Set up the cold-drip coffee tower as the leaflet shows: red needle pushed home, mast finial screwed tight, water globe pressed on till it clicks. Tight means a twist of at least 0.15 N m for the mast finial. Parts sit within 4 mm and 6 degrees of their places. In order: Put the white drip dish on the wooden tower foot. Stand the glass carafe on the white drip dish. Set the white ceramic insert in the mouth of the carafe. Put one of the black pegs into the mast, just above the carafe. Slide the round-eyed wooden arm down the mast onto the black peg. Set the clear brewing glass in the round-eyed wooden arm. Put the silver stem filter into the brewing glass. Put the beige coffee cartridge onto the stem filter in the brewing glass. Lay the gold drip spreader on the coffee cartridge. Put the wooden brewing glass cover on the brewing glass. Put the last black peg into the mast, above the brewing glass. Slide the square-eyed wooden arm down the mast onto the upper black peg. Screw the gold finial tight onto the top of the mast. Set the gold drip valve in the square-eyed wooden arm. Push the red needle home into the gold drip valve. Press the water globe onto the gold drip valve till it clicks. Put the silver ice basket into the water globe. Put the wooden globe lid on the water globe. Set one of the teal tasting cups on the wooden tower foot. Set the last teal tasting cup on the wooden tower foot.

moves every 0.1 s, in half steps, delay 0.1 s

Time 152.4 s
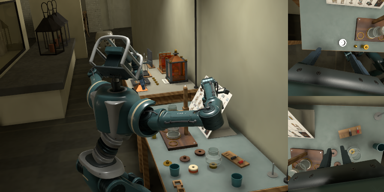C521 R587675602521597509542499409028e561632524 L491659720525597500499500400092e411638733

R576528428500510500500
R577528427499512501500
R577528427499512501500
R576528428500510500500
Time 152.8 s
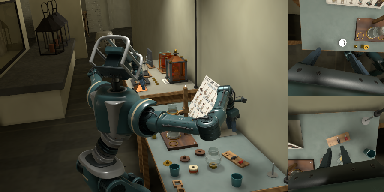C521 R604681586521598507535499406028e557639517 L491659720525597500499500400092e411638733

R576528428500510500500e492502491
R577528427500512500500e499498499
R577528427500512500500
R576530428499510501500
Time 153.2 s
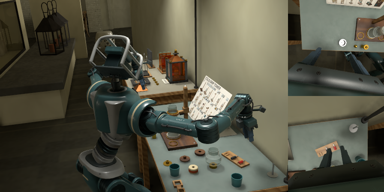C521 R618687572520598505528499404028e555641515 L491659720525597500499500400092e411638733

R576528431499510501500
R570534437500510500500
R560542447500510500500
R538542468
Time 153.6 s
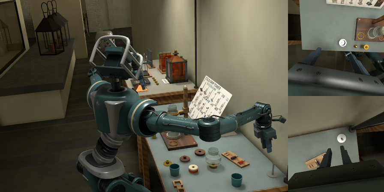C521 R636695555519598503520499402028e559641519 L491659720525597500499500400092e411638733

R518534487
R506520497
hold
hold
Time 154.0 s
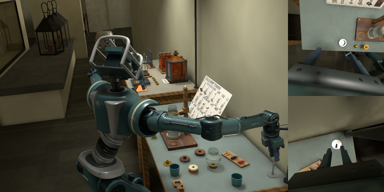C521 R641702550519598503517499401028e561642522 L491659720525597500499500400092e411638733

hold
hold
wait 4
R500520500
R500540500
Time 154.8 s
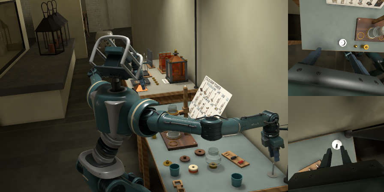C521 R641702550519598503517499401028e561642522 L491659720525597500499500400092e411638733

R500544500
R500532500
R500516500
R500506500
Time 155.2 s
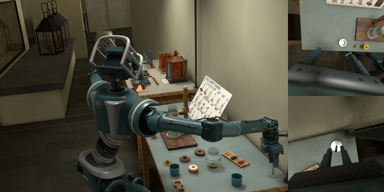C521 R641711550519598502517499401028e561644522 L491659720525597500499500400092e411638733

hold
R500500500500500500472
hold
hold
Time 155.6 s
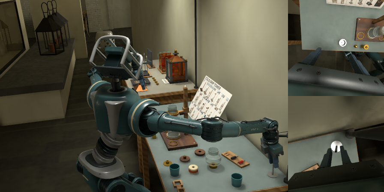C521 R641711550519598502517499401022e561644522 L491659720525597500499500400092e411638733

hold
hold
hold
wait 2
R497480503
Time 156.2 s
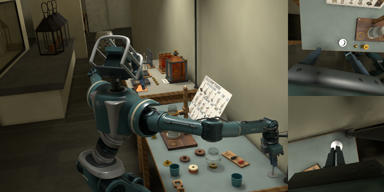C521 R641711550519598502517499401007e561644522 L491659720525597500499500400092e411638733

R493458507
R483446517500498500500e487484487
R469446528500494500500
R452448545500492500500
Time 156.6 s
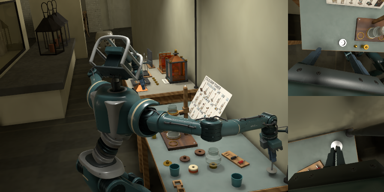C521 R639704552520598503518499402006e560642521 L491659720525597500499500400092e411638733

R437450559500492500500
R430452566500490500500
R429454567500490500500
R429454567499490501500
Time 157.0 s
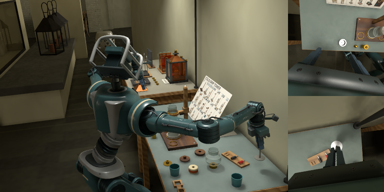C521 R627693563520598504524499403006e556642516 L491659720525597500499500400092e411638733

R427454569499490501500
R427454569500490500500
R427454569501490501500e507476513
R427454569501488501500
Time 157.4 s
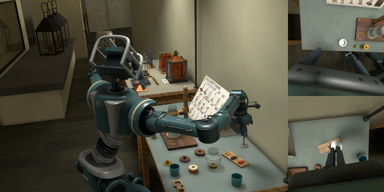C521 R612683578521598505531498405006e556641516 L491659720525597500499500400092e411638733

R427454569500490500500
R427458569500490500500
R427460572500490500500
R426460570501490501500
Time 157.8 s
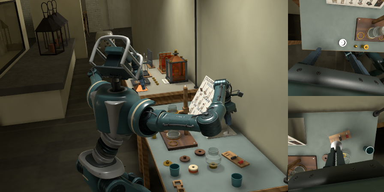C521 R596673593521598506538498408006e559635520 L491659720525597500499500400092e411638733

R426462570501490501500e517454545
R424464572500488500500
R424466572500488500500
R424470572500490500500
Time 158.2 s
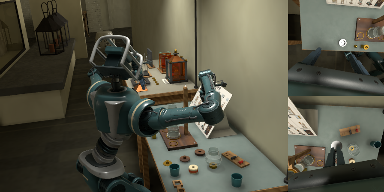C521 R580664608521598508545498411006e563625530 L491659720525597500499501400092e411638733

R424470572500490500500e508448568
R423472573500490500500e504446572
R424472572501490501500e499450576
R424472572501490501500e494452579
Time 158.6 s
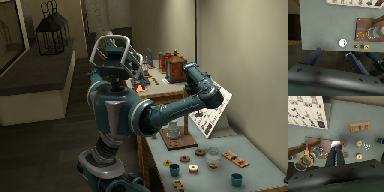C521 R564658624521597509552497414006e564614545 L491659720525597500499500400092e411638733

R426470573500490500500e488454582
R423472573500490500500e482456585
R424474572500490500500e478460583
R427478569500490500500e474466579
